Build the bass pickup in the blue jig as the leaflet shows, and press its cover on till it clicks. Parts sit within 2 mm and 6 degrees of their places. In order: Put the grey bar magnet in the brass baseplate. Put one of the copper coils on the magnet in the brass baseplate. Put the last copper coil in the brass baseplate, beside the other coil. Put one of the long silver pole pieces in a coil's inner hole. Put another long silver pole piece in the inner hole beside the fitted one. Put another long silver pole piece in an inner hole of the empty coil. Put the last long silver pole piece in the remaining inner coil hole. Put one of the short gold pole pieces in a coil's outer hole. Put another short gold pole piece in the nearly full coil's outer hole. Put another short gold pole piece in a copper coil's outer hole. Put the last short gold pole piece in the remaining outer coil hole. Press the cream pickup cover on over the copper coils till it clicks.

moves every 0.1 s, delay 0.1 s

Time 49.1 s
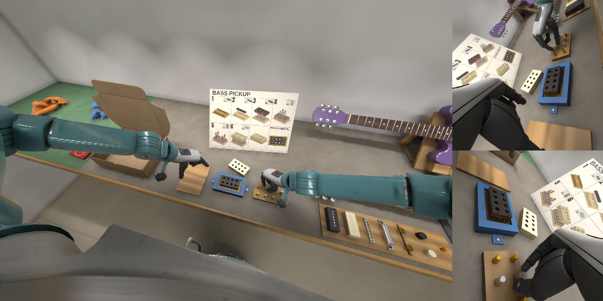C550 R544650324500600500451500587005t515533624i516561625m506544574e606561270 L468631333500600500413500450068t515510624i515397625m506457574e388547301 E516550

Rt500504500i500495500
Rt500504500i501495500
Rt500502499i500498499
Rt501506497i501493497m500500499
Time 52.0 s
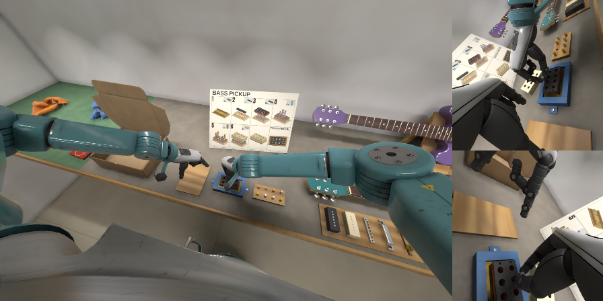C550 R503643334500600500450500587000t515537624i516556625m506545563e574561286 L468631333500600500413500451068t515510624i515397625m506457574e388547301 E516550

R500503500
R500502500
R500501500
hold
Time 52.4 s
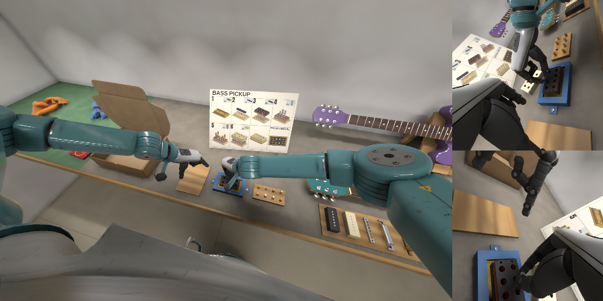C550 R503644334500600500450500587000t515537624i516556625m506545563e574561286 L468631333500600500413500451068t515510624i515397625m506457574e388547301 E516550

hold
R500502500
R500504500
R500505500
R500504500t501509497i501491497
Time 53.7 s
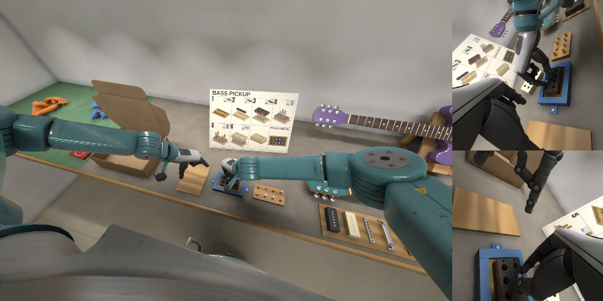C550 R503646334500600500450500587004t515533624i516560625m507545563e573563286 L468631333500600500413500451068t515510624i515397625m506457574e388547301 E516550

Rt500499500i500502500m500499505
R501499500t500499500m500498505
R502494500i500501500m500500507
R505489498t500497500i499503500
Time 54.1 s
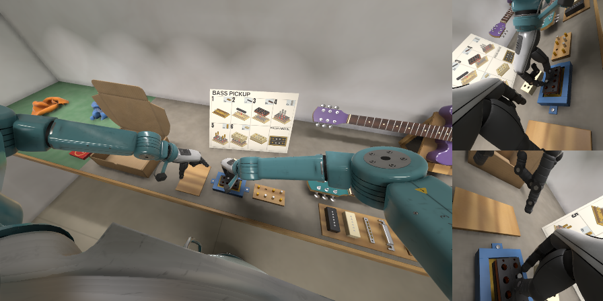C550 R503645334500600500450500587005t515532624i516562625m507543570e574562286 L469631332500600500413500451068t515510624i515397625m506457574e388547301 E516550

R518491491t500496500i499504500m500501504
R532496485i500503500e534493492
R542499481e541494487
R545501479e542495483
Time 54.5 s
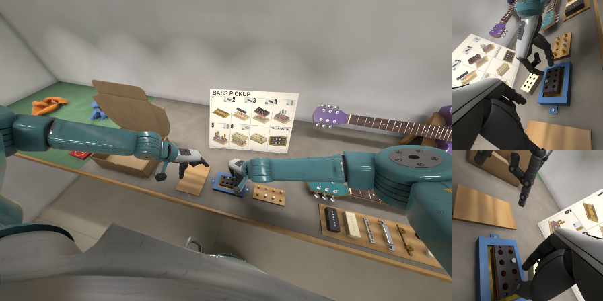C550 R515642328500600500450500587011t515529624i515565625m507544574e587560283 L468631332500600500413500451068t515510624i515397625m506457574e388547301 E516550

R545501479e541495480
R544502479e539495478
R543505480e536497476
R539507482e531499476
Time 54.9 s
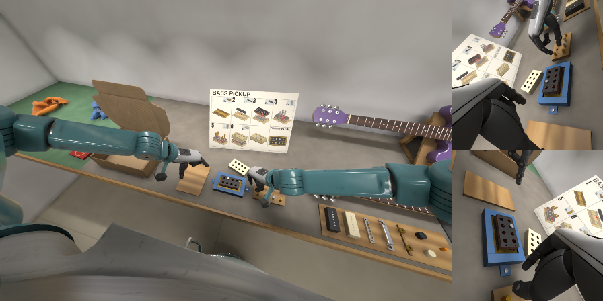C550 R533643320500600500450500587011t515529624i515565625m507544574e603558273 L468631332500600500413500451068t515510624i515397625m506457574e388547301 E516550

R528509486e520501482
R516509492e510503489
R506506497e504502496
Re501501499
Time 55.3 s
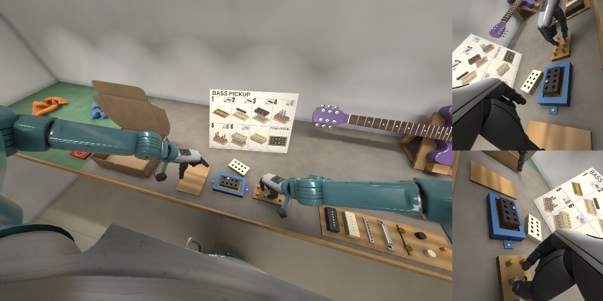C550 R542647316500600500450500587011t515529624i515565625m507544574e609559268 L469631333500600500413500451068t515510624i515397625m506457574e388547301 E516550

hold
R500500500
hold
R500504500
R500508500t501502500i500498500
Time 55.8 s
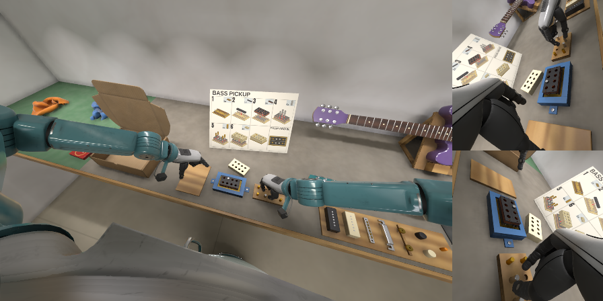C550 R542647316500600500450500587011t515529624i515565625m507544574e609560268 L468631333500600500413500451068t515510624i515397625m506457574e388547301 E516550

R500509500t500504500i500495500
R500508500
R500505500t500503500i500495500
Rt500503500i500495500
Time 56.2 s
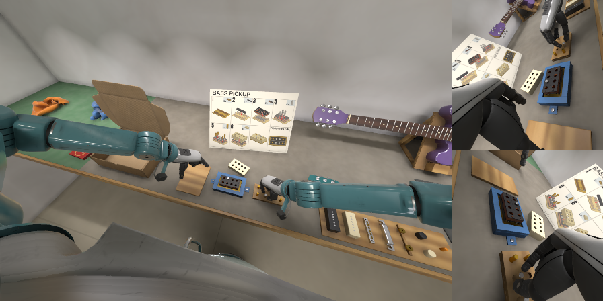C550 R542651315500600500450500587005t515532624i516561625m507544574e608562267 L469631333500600500413500451068t515510624i515397625m506457574e388547301 E516550

Rt500503500i500495500
Rt500503500i501494500
Rt500503501i501494500
Rt500501500i500497499
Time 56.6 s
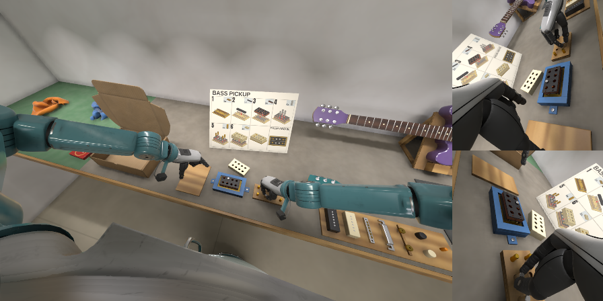C550 R542651316500600500450500587000t515534624i516556626m507544574e608562267 L469631333500600500413500451068t515510624i515397625m506457574e388547301 E516550

Rt501506498i501492497m500500498
R500499500t501512495i502488494m500500497
R500493500t502514495m500500497
R499485500m500500497
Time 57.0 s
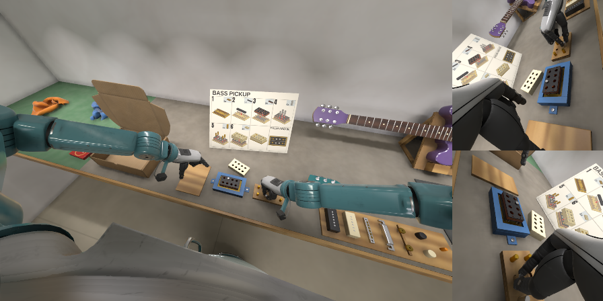C550 R542650316500600500450500587000t515535624i516554626m507544572e609561267 L469631332500600500413500451068t515510624i515397625m506457574e388547301 E516550

R491476504i502489495m500500497e499483508
R481472509t501511496m500500497e490481516
R467480516m500500497e477489523
R457492521e465499527
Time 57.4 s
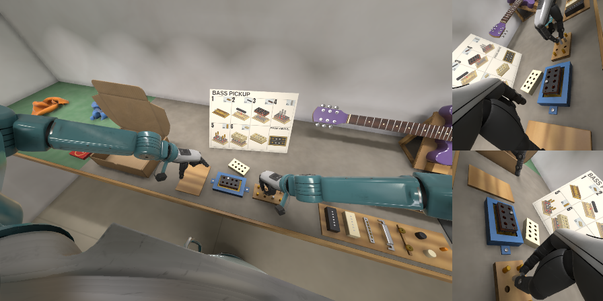C550 R536640318500600500450500587000t515536623i516555625m507544568e605555273 L468631333500600500413500451068t515510624i515397625m506457574e388547301 E516550

R453499523m500500497e458505527
R453500523e458505523
R456499522t502510497m500500497e459505519
R462500519e463504514
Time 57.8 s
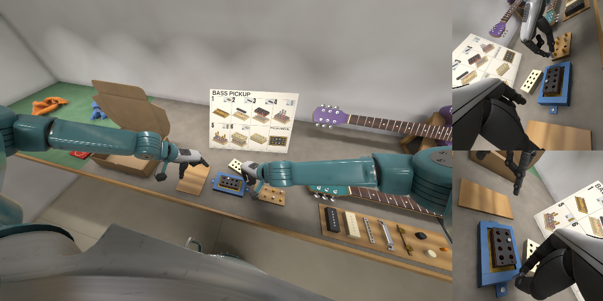C550 R517640328500600499450501587000t515536623i516555625m507544565e587557283 L468631332500600500413500451068t515510624i515397625m506457574e388547301 E516550

R475504512e474506508
R487508506m500501499e485507503
R495507502e494506500
Re498502500
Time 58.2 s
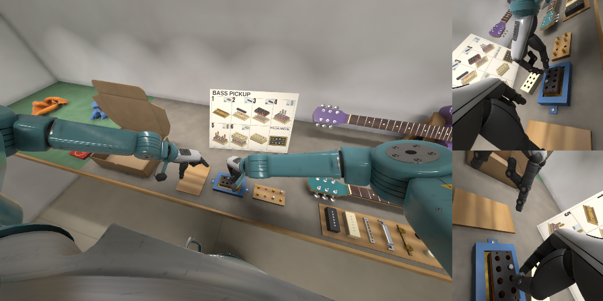C550 R508642332501600500450501587000t515536624i516555625m507545563e579559286 L469631332500600500413500451068t515510624i515397625m506457574e388547301 E516550

hold
hold
hold
R501501501
hold
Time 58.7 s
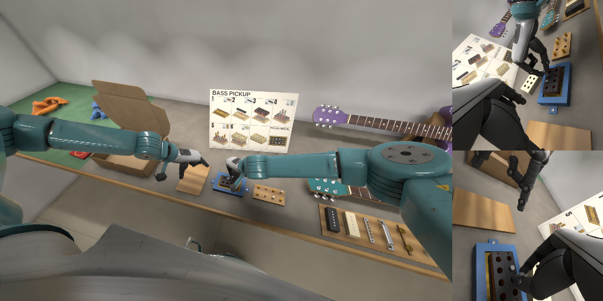C550 R507642332500600500450500587000t515536624i516555625m507545563e579559286 L469631332500600500413500451068t515510624i515397625m506457574e388547301 E516550

R500502501
R500503501
R500503500
R500503500
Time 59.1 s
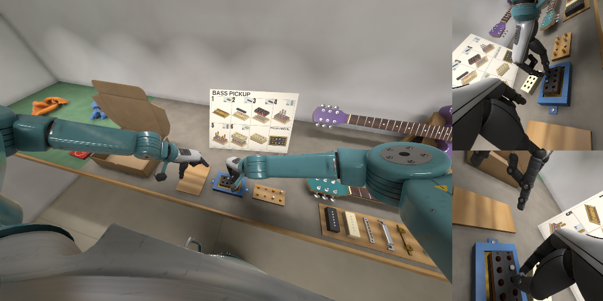C550 R507643333500600500450500587000t515536624i516555625m507545563e578560285 L469631333500600500413500451068t515510624i515397625m506457574e388547301 E516550

R500503500
R500503500
hold
hold
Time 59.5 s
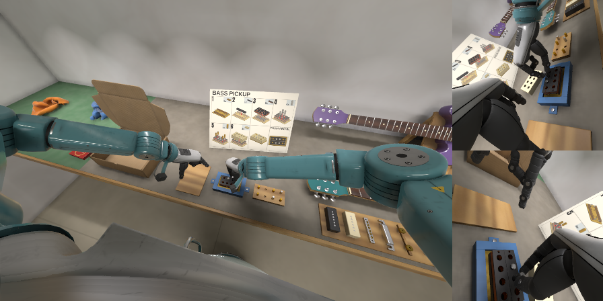C550 R507644333500600500450500587000t515536624i516555625m507545563e578561285 L468631333500600500413500451068t515510624i515397625m506457574e388547301 E516550

hold
R500502500
R500504500
R500504500
R500504500t502508498i502491497
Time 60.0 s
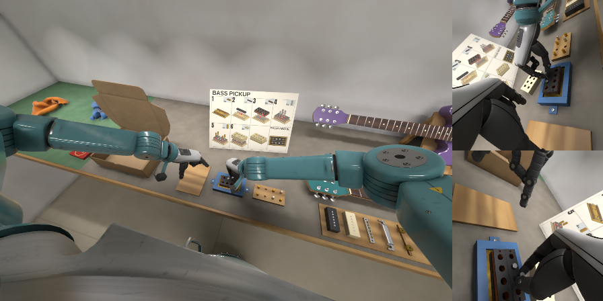C550 R507645333500600500450500587000t515536624i516555625m507545563e578562285 L468631333500600500413500451068t515510624i515397625m506457574e388547301 E516550

Rt501503499i501497499
Rt500499500i500501500
Ri499501500
Rt500498500i499501500
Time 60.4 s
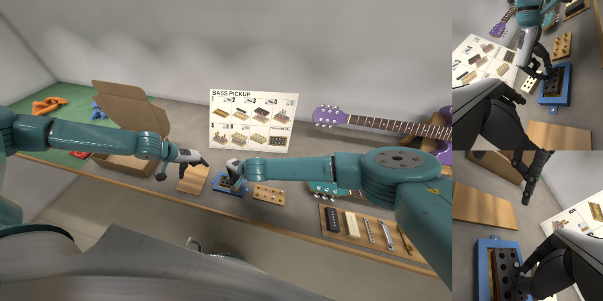C550 R507646333500600500450500587001t515535624i517556625m507545563e578562285 L468631333500600500413500451068t515510624i515397625m506457574e388547301 E516550

Rt500498500i500502500
Rt500498500
Ri500504500m500500502
Ri499504500
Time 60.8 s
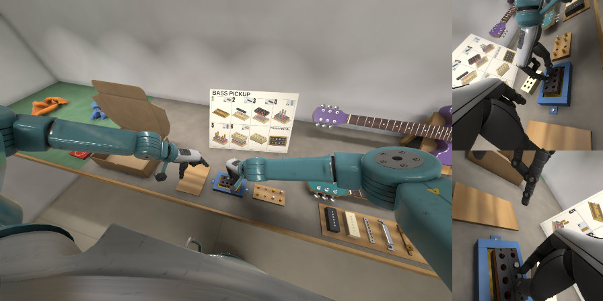C550 R507646333500600500450500587004t515532624i516558625m507545563e578562285 L468631333500600500413500451068t515510624i515397625m506457574e388547301 E516550

Rm500499507
R500499500m500499504
R501494499m499499506
R506489497t500497501i500503500m499500505
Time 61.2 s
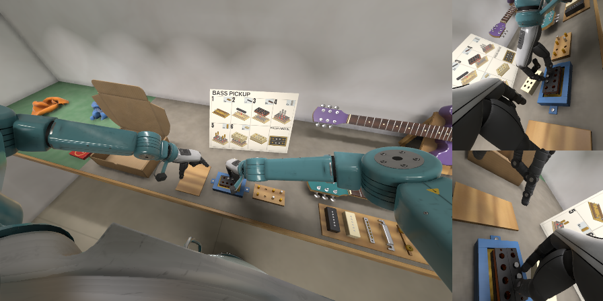C550 R507645333500600500450500587006t515532624i515562625m507544568e578561285 L469631332500600500413500451068t515510624i515397625m506457574e388547301 E516550

R521491491t500496501i500504500m500500505
R535496484m500500502e535493489
R544500480t500498500m500500501e542494483
R547501478m500500501e543494479
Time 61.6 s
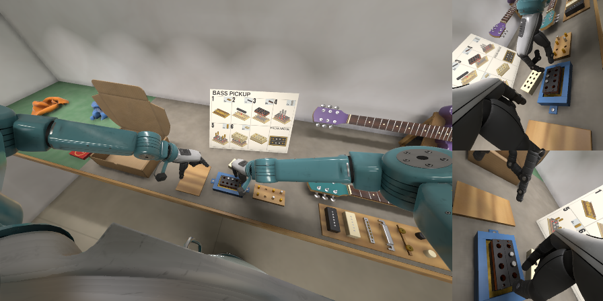C550 R518642328500600500450500587011t515529625i515566625m506543573e591559281 L469631333500600500413500451068t515510624i515397625m506457574e388547301 E516550

R548502478e543494475
R548502478e540494473
R546504479e536495472
R542507481e530497473
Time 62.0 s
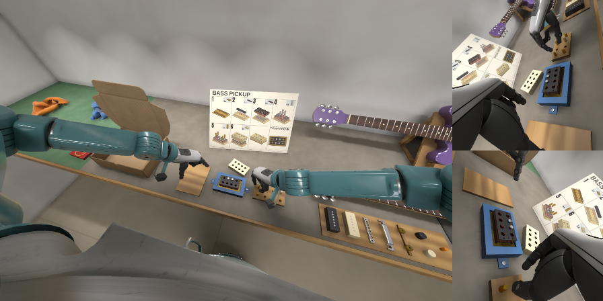C550 R538643319500600500450500587012t515528624i515566626m506543574e608557269 L469631333500600500413500451068t515510624i515397625m506457574e388547301 E516550

R530509486e520500480
R518510491e510502488
R508506497500500500500e504502495
R502502500e501501499
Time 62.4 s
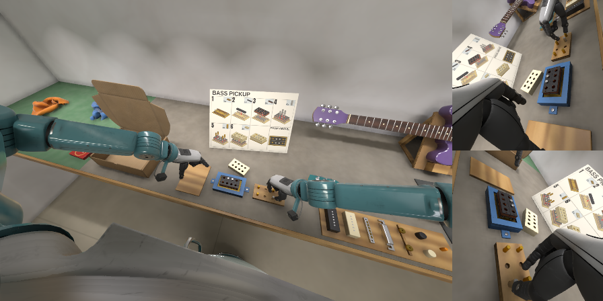C550 R549646314500600500450500587012t515528624i515566626m506543574e614557264 L468631333500600500413500451068t515510624i515397625m506457574e388547301 E516550

hold
R500500500
hold
R500504500
R500508500t500503500i500497500
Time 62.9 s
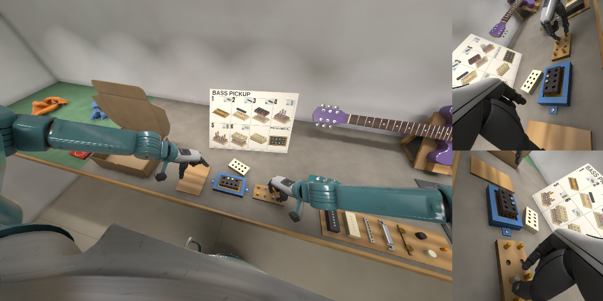C550 R549647313500600500450500587012t515528624i515566626m506543574e614557263 L468631332500600500413500451068t515510624i515397625m506457574e388547301 E516550

R500509500t500505500i500495500
R500508500t500505500i500495500
R500505500t500505500i500494500
Rt500505500i500494500
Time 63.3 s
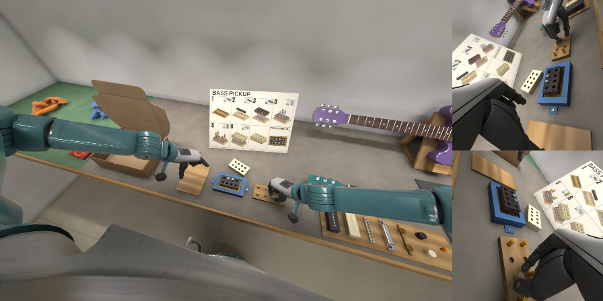C550 R549650313500600500450500587006t515532624i516562626m506543574e613560263 L468631332500600500413500451068t515510624i515397625m506457574e388547301 E516550

Rt500505500i501494500
Rt500505500i501494500
Rt501503499i501496499
Rt501508497i502491496m500500498
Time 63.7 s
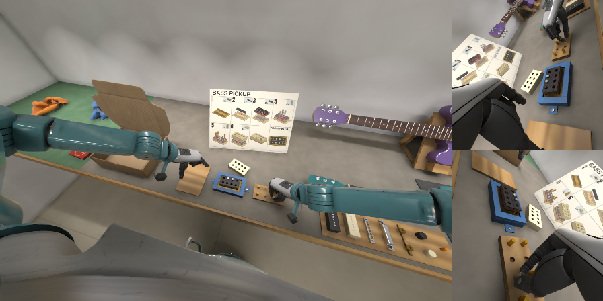C550 R549650313500600500450500587000t515536625i516557627m506543574e613560263 L468631332500600500413500451068t515510624i515397625m506457574e388547301 E516550

Rt501513495i502487494m500500497
R500499500m500500497
R500493500t501513495i502487495m500500497
R498484501m500500497
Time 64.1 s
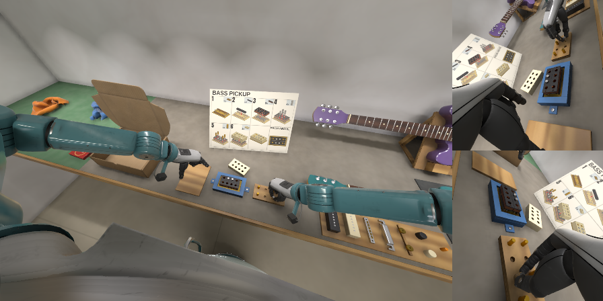C550 R549650313500600500450500587000t515537624i516556625m506544571e614559263 L468631332500600500413500451068t515510624i515397625m506457574e388547301 E516550

R490475503t502513496m500500497
R479471507m500500497e492482515
R465480511e479491524
R454492514m500500497e468502529
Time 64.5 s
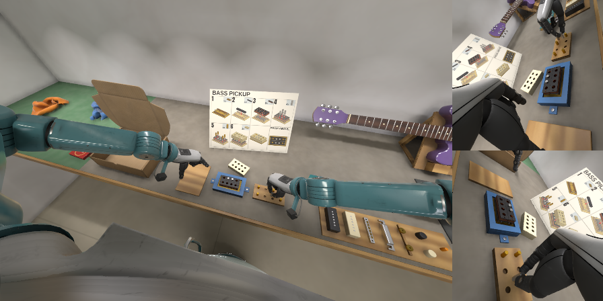C550 R543640316500600500450500587000t515537624i517556625m507544568e610554269 L468631333500600501413500451068t515510624i515397625m506457574e388547301 E516550

R448499515e462509529
R448500516m500500497e459510527
R449500516e457509524
R449499516e456507521
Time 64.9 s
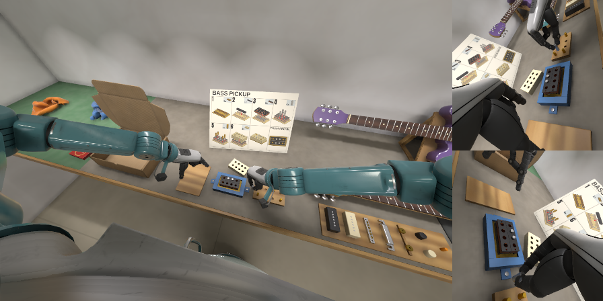C550 R522640322500600500450500587000t515537624i517556625m507544564e593557280 L468631332500600500413500451068t515510624i515397625m506457574e388547301 E516550

R453500514m500501499e458506517
R459501512e463506512
R473504509
R486507505
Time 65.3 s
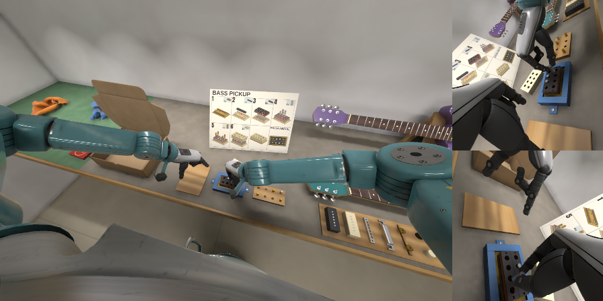C550 R503640327500600500450500587000t515537624i517556625m507545563e577560286 L469631332500600500413500451068t515510624i515397625m506457574e388547301 E516550

R495506501
hold
hold
hold
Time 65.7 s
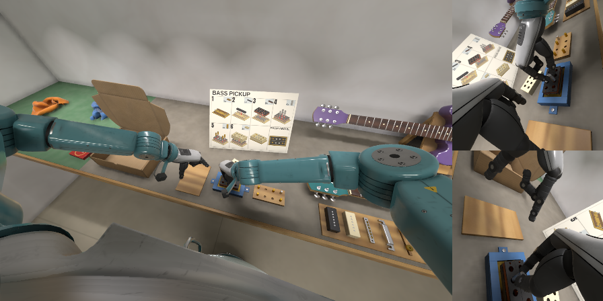C550 R501642328500600500450500587000t515537624i517556625m507545563e576561286 L469631333500600500413500451068t515510624i515397625m506457574e388547301 E516550

R501500501
R501501501
R501502501
R500503500
R500503500t503513495
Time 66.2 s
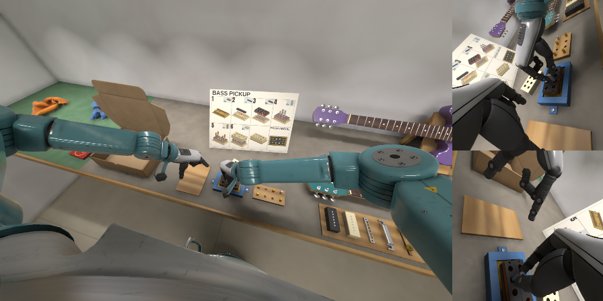C550 R501642328500600500450500587000t515537624i517556625m507545563e576562286 L468631332500600500413500451068t515510624i515397625m506457574e388547301 E516550

R500502500
R500502500
R500503500
R500503500
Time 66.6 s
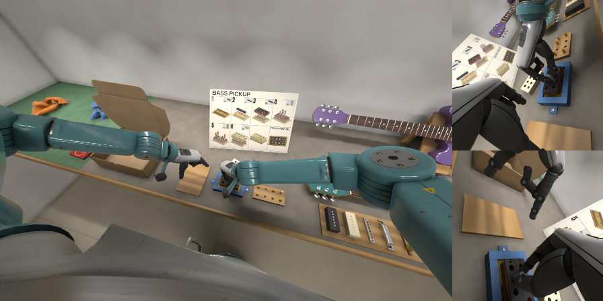C550 R501643329500600500450500587000t516537624i517556625m507545563e576562285 L468631332500600500413500451068t515510624i515397625m506457574e388547301 E516550

hold
hold
hold
R500502500
R500504499
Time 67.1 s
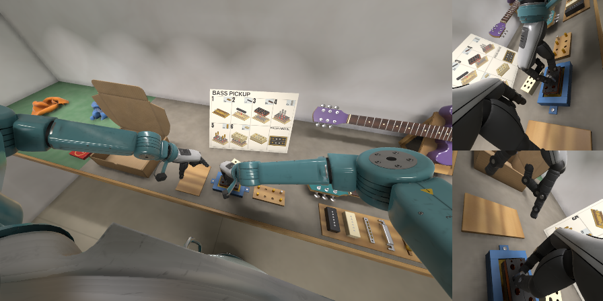C550 R501644329500600500450500587000t516537624i517556625m507545563e576563285 L468631333500600500413500451068t515510624i515397625m506457574e388547301 E516550

R500505499
R501504500t502510497i501490497
Rt500503499i500497499
R500501500t500499500i500501500
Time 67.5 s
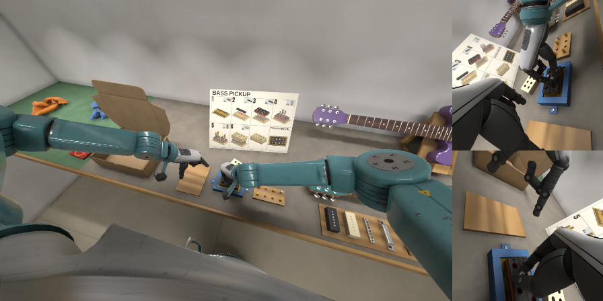C550 R502646328500600500450500587000t516537624i516556626m507545563e575564285 L468631333500600500413500451068t515510624i515397625m506457574e388547301 E516550

Rt500499500
R500500500t500498500i500501500
Rt500498500i500502500
Rt500497500i500503500
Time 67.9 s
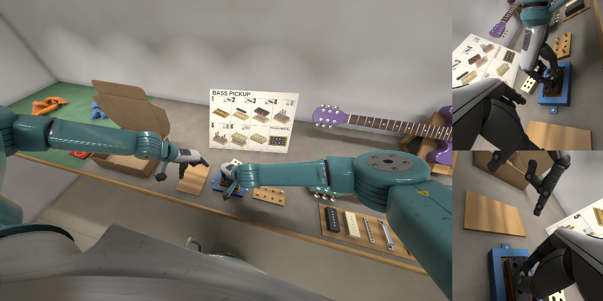C550 R502646328500600500450500587002t516535624i516558626m507545563e575564285 L469631333500600500413500451068t515510624i515397625m506457574e388547301 E516550

Ri500504500m500500501
Ri499503500m500500502
Rm500499507
R501499500m500499504
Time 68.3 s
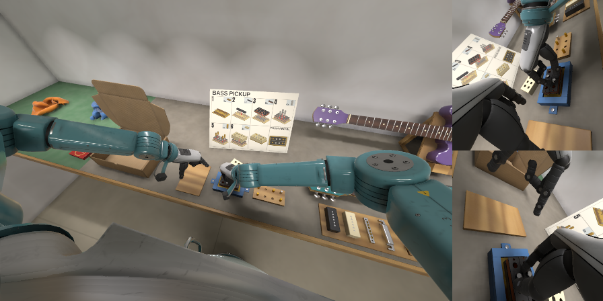C550 R502646328500600500450500587006t515532624i516562626m507545565e575564285 L468631333500600500413500451068t515510624i515397625m506457574e388547301 E516550

R502493499m500497505
R507488499t500497500i500502499m500499504
R522491497t500496500i500503499e521489497
R539497494i500503500e534490492
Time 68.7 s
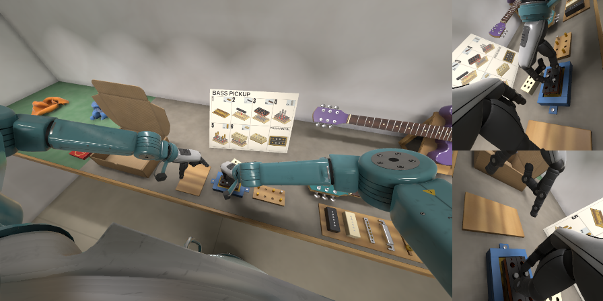C550 R504643328500600501450500587007t515531624i516563625m507542571e580561285 L469631332500600500413500451068t515510624i515397625m506457574e388547301 E516550

R549500492m499501502e542491486
R552501492e542492483
R552501492e541490480
R552501492e538490478
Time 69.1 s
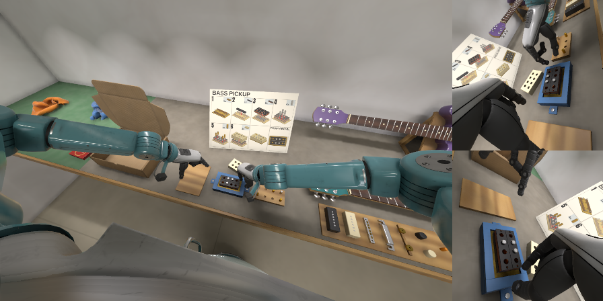C550 R524643325500600501450499587011t515528624i516566626m506543574e597558278 L468631333500600500413500451068t515510624i515397625m506457574e388547301 E516550

R552501492e535490477
R553502492e532488477
R551504492e528489477
R546506493e523492479
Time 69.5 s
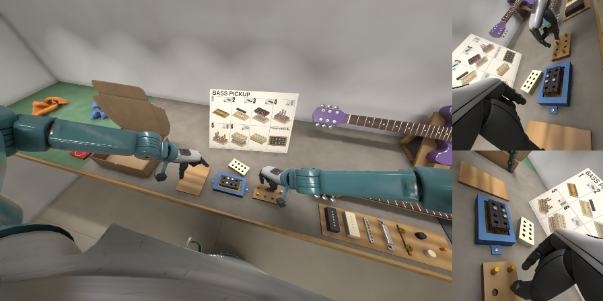C550 R544643322500600501450499587011t515528624i516566626m506543574e608555270 L468631333500600500413500451068t515510624i515397625m506457574e388547301 E516550

R534508495e515497485
R520509497e507500492
R509506499
hold
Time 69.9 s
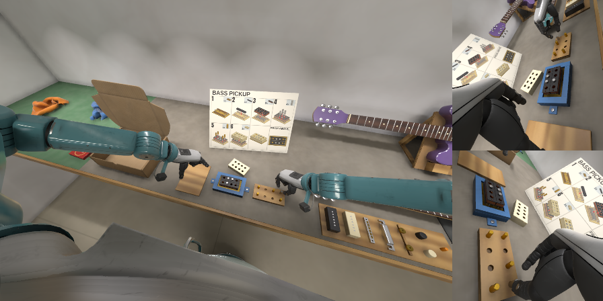C550 R559646319500600500450500587011t515528624i516566626m506543574e615553263 L468631333500600500413500451068t515510624i515397625m506457574e388547301 E516550

hold
hold
R500505500
R500509500500501500500t500502500i500497500
R500510500t500504500i500495500
